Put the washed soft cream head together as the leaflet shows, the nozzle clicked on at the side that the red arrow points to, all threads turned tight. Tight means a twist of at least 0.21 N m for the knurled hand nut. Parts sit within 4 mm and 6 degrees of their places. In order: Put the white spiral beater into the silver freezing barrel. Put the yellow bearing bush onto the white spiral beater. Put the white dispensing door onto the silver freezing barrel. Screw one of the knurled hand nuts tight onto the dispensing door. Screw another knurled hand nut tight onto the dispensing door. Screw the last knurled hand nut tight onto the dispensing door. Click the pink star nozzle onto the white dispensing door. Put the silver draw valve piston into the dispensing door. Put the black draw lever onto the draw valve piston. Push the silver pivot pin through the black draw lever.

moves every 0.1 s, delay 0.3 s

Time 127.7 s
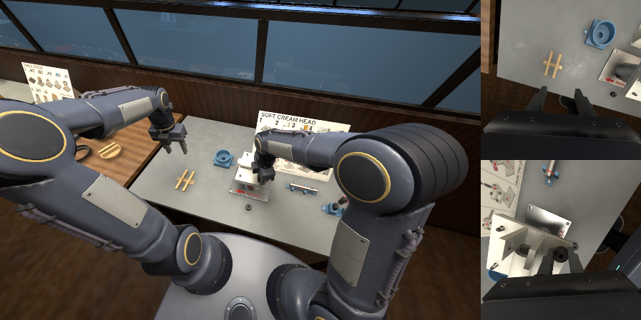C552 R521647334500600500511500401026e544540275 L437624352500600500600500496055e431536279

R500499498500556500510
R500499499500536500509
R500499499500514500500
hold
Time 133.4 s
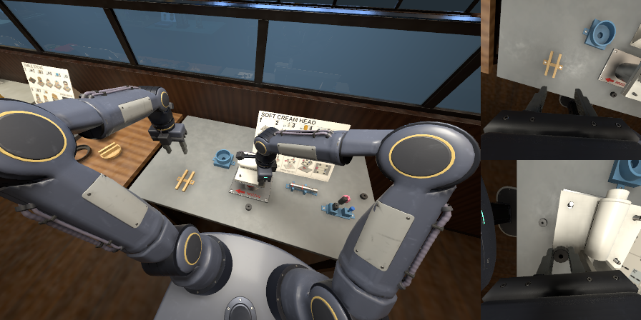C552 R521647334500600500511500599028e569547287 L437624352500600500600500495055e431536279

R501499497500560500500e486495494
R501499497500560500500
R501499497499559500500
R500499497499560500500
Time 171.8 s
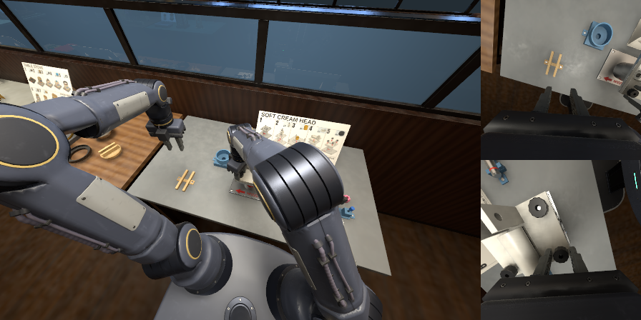C552 R500647340500600500453500412035e519548274 L437619352500600500600500495036e430536278

R501499499500441500500
R501499499500440500500
R501500499500439500500
R500500499500439500500
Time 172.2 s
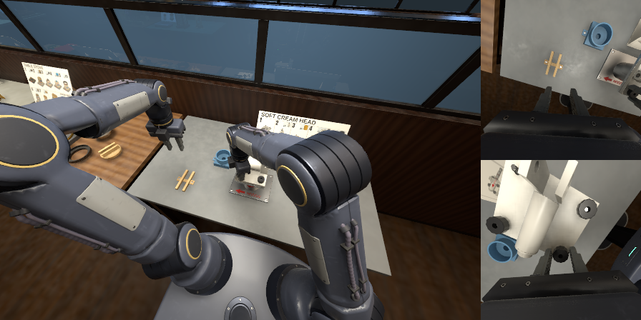C552 R500646340500600500538500408035e527547279 L437619352500600500600500495036e430536277

R500499499500441500500
R501499499499440500500
R501499499499440500500
R501500498500440500500
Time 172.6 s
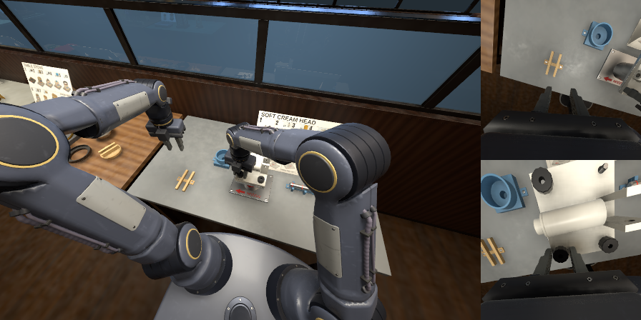C552 R500647340500600501596500471035e536547283 L437619352500600500600500495036e430536277

R500500498500439500500
R500499498500440500500
R501499499500440500500
R501500499500440500500
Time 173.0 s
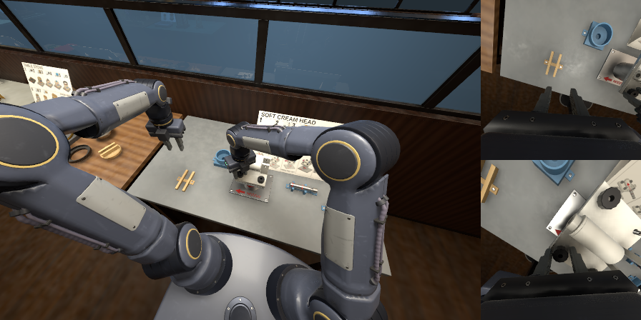C552 R500647340500600500583500555035e544548288 L437619352500600500600500495036e430536277

R501500499500441500500
R500499499500440500500
R501499498500440500500
R501499499500440501500
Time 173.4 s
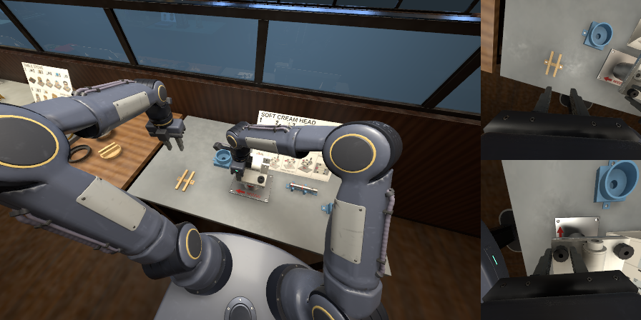C552 R500647340500600500510500599035e550551293 L437619352500600500600500495036e430536277

R501500499500439500500
R500500499500441500500
R500499498500440500500
R501499499500440500500
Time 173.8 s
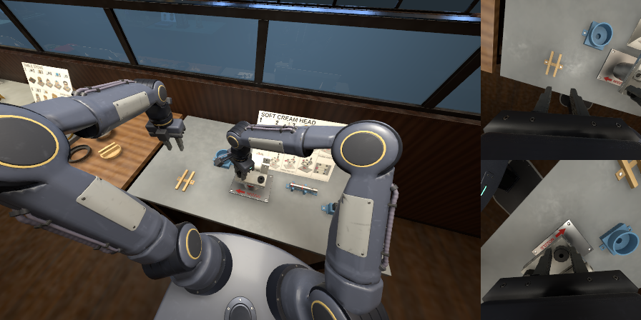C552 R500646340500600500430500572035e557555297 L437619352500600500600500495036e430536277

R501500499500440500500
R500500499500439500500
R500500498500439500500
R501499498500444500480
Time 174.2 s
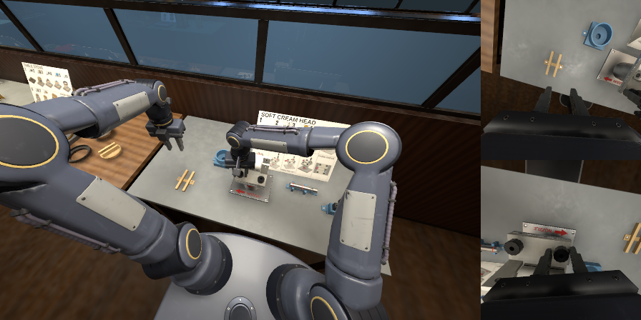C552 R500646340500600500400500493035e562560301 L437619352500600500600500495036e430536277

R501499499500465501500
R501499499500486500500
hold
hold
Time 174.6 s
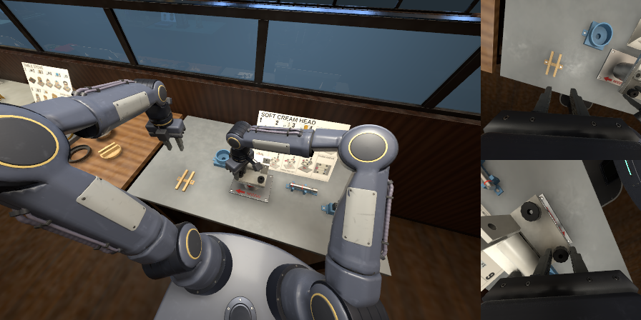C552 R500646340500600500438500422035e566565305 L437619352500600500600500495036e430536277

hold
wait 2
R500500499500525500500
R500500499500549500500
R501500499500560500500
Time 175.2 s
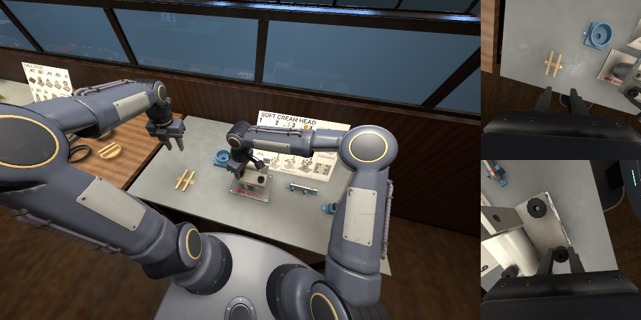C552 R500646340500600500442500418028e566566305 L437619352500600500600500495036e430536277

R501500499500560500500
R501500499500561500500
R501500499500560500500
R501500499500562500500
